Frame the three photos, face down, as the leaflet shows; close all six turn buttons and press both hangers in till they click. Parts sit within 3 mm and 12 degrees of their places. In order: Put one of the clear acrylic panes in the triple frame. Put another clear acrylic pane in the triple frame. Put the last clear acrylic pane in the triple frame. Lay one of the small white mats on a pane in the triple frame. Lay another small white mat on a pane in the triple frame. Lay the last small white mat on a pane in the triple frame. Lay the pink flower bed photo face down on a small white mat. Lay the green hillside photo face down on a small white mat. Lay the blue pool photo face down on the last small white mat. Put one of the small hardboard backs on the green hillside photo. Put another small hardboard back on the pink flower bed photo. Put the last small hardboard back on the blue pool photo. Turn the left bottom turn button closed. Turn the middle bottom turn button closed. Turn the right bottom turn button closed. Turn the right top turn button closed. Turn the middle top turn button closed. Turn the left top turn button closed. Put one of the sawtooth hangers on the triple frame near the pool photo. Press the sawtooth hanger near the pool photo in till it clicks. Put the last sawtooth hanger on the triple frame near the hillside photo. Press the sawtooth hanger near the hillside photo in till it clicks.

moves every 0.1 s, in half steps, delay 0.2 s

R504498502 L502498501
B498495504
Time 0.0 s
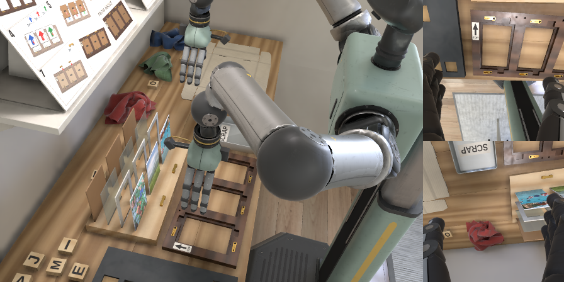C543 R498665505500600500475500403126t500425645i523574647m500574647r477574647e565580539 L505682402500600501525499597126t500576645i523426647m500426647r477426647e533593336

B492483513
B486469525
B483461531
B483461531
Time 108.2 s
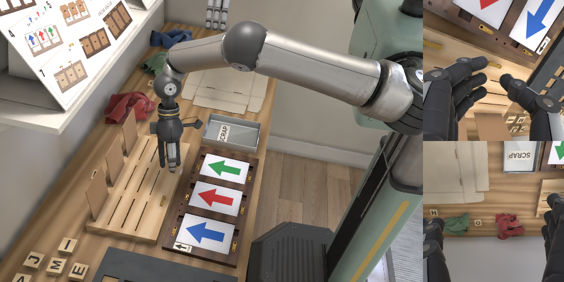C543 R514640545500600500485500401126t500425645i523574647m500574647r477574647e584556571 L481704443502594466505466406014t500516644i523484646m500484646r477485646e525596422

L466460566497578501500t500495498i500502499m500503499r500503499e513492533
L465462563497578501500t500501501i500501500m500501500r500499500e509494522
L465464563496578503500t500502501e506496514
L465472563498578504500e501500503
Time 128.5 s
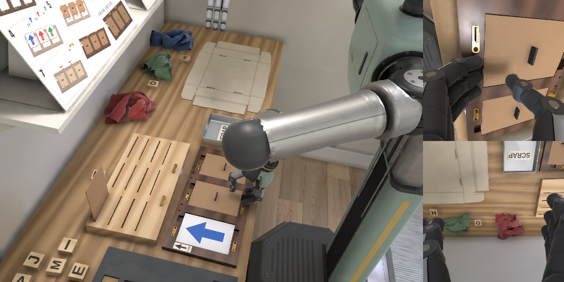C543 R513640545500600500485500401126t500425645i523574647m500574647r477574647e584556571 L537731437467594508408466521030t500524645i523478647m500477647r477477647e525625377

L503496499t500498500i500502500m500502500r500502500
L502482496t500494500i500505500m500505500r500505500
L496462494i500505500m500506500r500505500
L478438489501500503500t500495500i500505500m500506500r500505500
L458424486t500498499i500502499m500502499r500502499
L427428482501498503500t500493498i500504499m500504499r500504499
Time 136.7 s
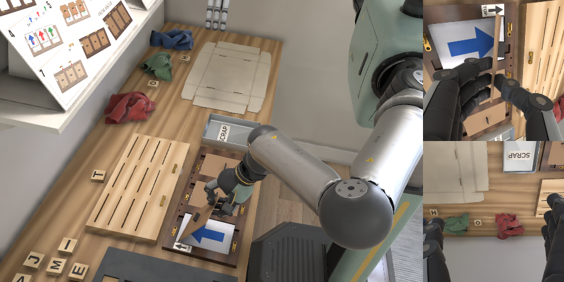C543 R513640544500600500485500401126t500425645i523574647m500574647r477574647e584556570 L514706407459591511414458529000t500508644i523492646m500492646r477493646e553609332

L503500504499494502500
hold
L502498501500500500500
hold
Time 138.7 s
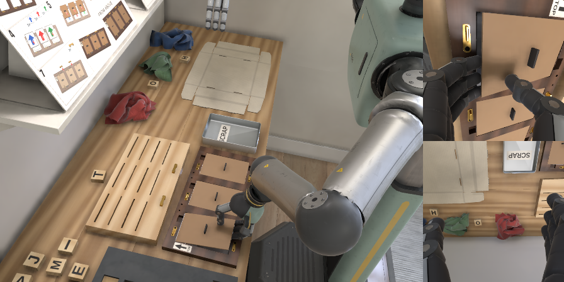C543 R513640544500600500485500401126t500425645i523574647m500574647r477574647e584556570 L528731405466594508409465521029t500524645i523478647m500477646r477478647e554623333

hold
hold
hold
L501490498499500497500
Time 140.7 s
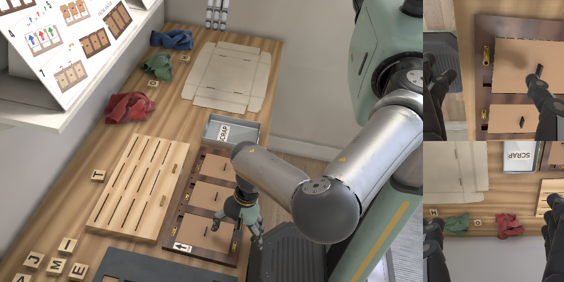C543 R513640544500600500485500401126t500425645i523574647m500574647r477574647e584556570 L530727398493600502403493523114t500564648i523407637m500433649r477409638e550617335

Li500496496r500496497
Lt500503498m500501499r500495495
L503498499501500498500t500497499m500504499
L502498496499500497500t500493500m500508500
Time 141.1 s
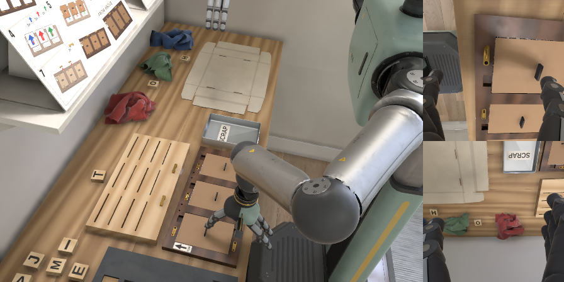C543 R513640544500600500485500401126t500425645i523574647m500574647r477574647e584556570 L530727398493600502403493523126t500574645i523398629m500427647r477400632e550617335

L502498496498500495500t500490500m500510500
L502498496t500489500m500511500
L502500496499500497500t500491500m500511500
L502500496500500496500t500493500m500511500
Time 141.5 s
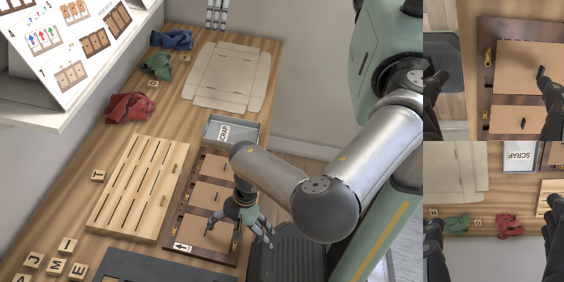C543 R513640544500600500485500401126t500425645i523574647m500574647r477574647e584556570 L530727397496600501403496523109t500564645i523398629m500438647r477398629e550616335

L502498496498500495500t500494500m500511500
Lt500494500m500512500
L501500498499500497500t500493499m500511500
L502500496500500496500t500493499m500512500
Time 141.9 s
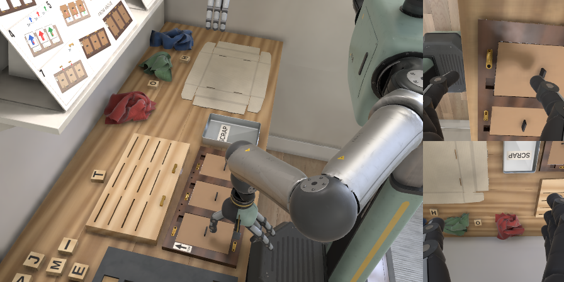C543 R513640544500600500485500401126t500425645i523574647m500574647r477574647e584556570 L530727396499600500403499523088t500557646i523398629m500451647r477398629e549616336

L502500496498500495500t500492499m500512500
L502498496t500492500m500512500
L502498496499500497500t500491500m500512500
L502498496500500496500t500491500m500512500
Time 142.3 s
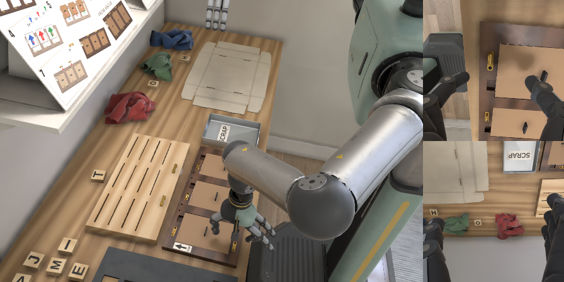C543 R513640544500600500485500401126t500425645i523574647m500574647r477574647e584556570 L530727395502600499403503523067t500549645i523398629m500464647r477398629e549616337

L502500496498500495500t500491500m500512500
L502500496t500491500m500512500
L501498498499500497500t500489500m500511500
L502498496500500496500t500488500m500506500
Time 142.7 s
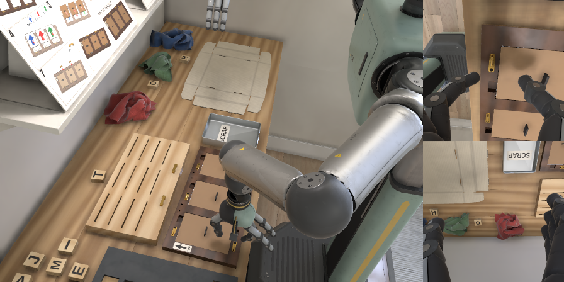C543 R513640544500600500485500401126t500425645i523574647m500574647r477574647e584556570 L530727394505600499403506523044t500540645i523398629m500478647r477398629e548616337

L502498496500500496500t500488500m500504500
L502500496497500496500t500488500
L501500498497500496500t500488500
L502500496500500496500t500499499m500503499
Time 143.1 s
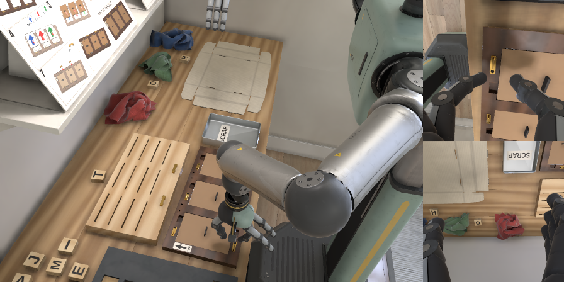C543 R513640544500600500485500401126t500425645i523574647m500574647r477574647e584556570 L530727394509600498403509523026t500528645i523398629m500484647r477398629e547616338

L502498496500500496500t500495498i500501501m500510496r500501502
L502498496499500497500t500498500i500499500m500500499r500500501
L502498496499500497500t500496500
L502500496498500495500t500497501m500495502
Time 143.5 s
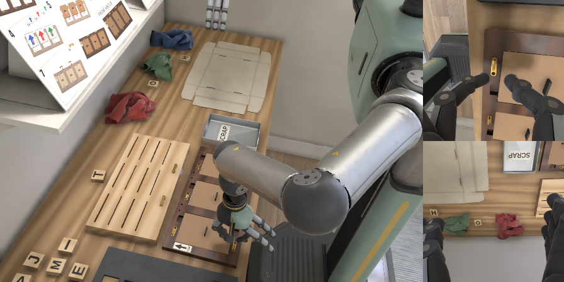C543 R513640544500600500485500401126t500425645i523574647m500574647r477574647e584556570 L530727393512599497403512523014t500522644i523398629m500490645r477397629e547616338

Lt500496500
L503500499499500497500t500497499i500501501m500504499
L502498496500500496500t500492497i500504503m500514495r500502501
L503498495498500495500t500498500i500501500m500499500r500498498
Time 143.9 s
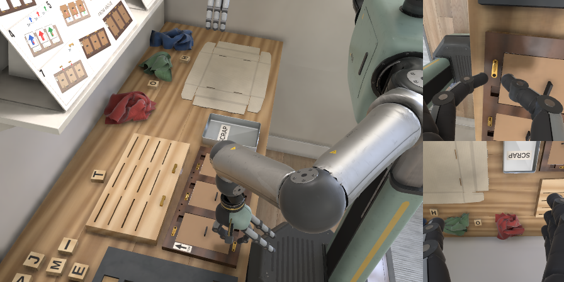C543 R513640544500600500485500401126t500425645i523574647m500574647r477574647e584556570 L530727392514599497404515523015t500518645i523397629m500486646r477399631e546616339

L502500496t500496499i500501500m500504499r500499499
L502504496499500497500t500502502i500498498m500492503
L502508496498500495500i500498499r500496496
L502510496498500495500i500499500
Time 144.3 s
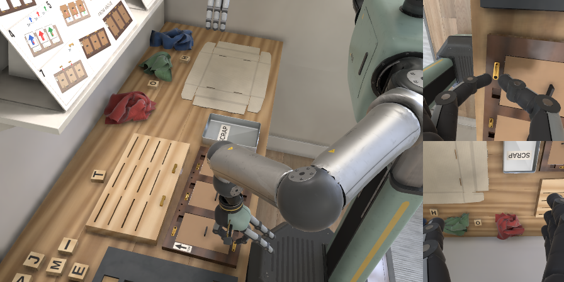C543 R513640544500600500485500401126t500425645i523574647m500574647r477574647e584556570 L530728391518598496404518523007t500515644i523399630m500490645r477401632e545616340

L501506498
Li500501500
hold
hold
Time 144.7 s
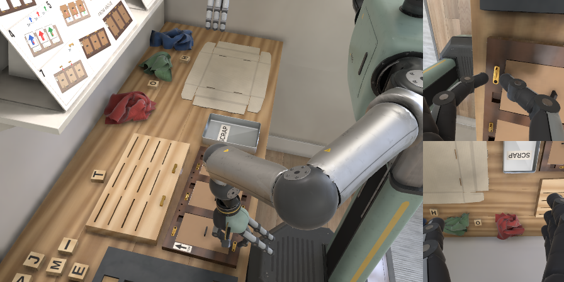C543 R513640544500600500485500401126t500425645i523574647m500574647r477574647e584556570 L530729391520598495405521523014t500517645i523398629m500486647r477401632e544617341

L502508501t500496500m500504500r500496497
L502518501503502499500t500494500m500505500
L502518501m500505500
L503514499500506500500t500494500m500505500
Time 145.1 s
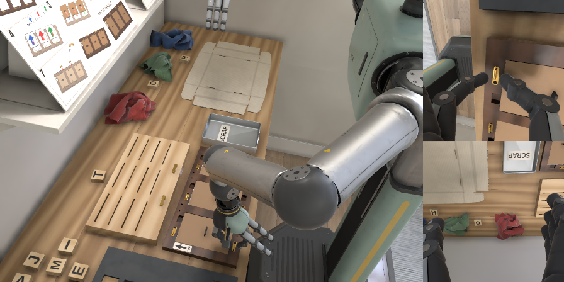C543 R513640544500600500485500401126t500425645i523574647m500574647r477574647e584556570 L530731391520598496405521523009t500515645i523402633m500488647r477399631e544618342

L502508501499510502500t500494500m500505500
L504502502500514500500t500499500m500505500
L504502500500524500500t500493497i500497497m500513494r500502502
L504504502500536500500t500485492i500499500m500525486r500505504
